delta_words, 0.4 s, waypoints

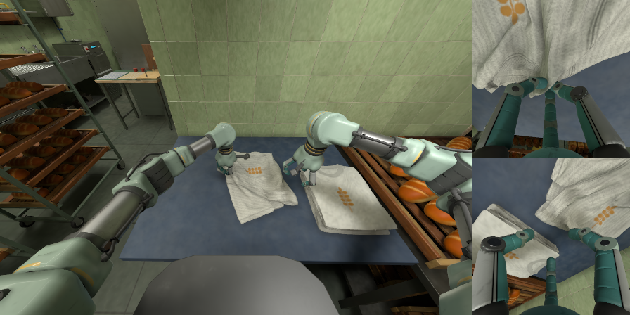R 240 454 400, 2 98 17, -25 -16 96, 62, tips 0 -39 146, 34 20 147, -34 20 146. L -44 564 515, 0 99 10, 47 9 -88, 1, tips 0 4 147, 13 -8 147, -4 -5 149. Base. Head 0 42. Camera 652, 0 67 74, 100 0 0

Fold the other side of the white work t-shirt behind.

R right 0 open 1t500500500i500500500m500500500 L left 7 up 44 away 25 tipaway 7 cw 3 tipleft 1 open 16t500481488i479513486m526516480 B500500500
